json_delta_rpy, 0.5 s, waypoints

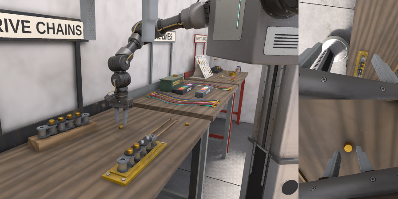R 480 -344 43, 0 0 -100, 84 -55 0, 35. L 481 380 448, -1 0 -100, 77 -64 0, 110. Base. Camera 470 760 440, -11 -96 -25, -99 11 3

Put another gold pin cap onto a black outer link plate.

{"right": {"position": {"x": 0.1, "y": -0.1, "z": -26.6}, "rotation": {"roll": 0.2, "pitch": 0.0, "yaw": 0.2}}, "left": {"position": {"x": 0.1, "y": -0.1, "z": 0.3}, "rotation": {"roll": 0.1, "pitch": -0.4, "yaw": -0.7}}, "base": {"forward": 0.5, "left": 0.0, "turn_left": 0.1}}
